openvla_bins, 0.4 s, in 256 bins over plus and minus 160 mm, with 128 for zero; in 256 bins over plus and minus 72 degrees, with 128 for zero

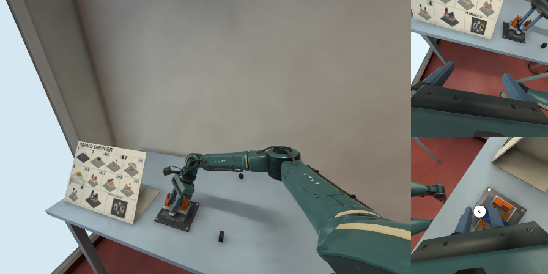R -136 278 558, -46 88 9, -48 -34 81, 34. L -433 296 274, 21 36 91, 96 11 -26, 110. Base. Camera 1360, 0 -92 -39

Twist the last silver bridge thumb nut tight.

128 128 128 142 138 105 79 128 128 128 128 128 128 255 128 128 128
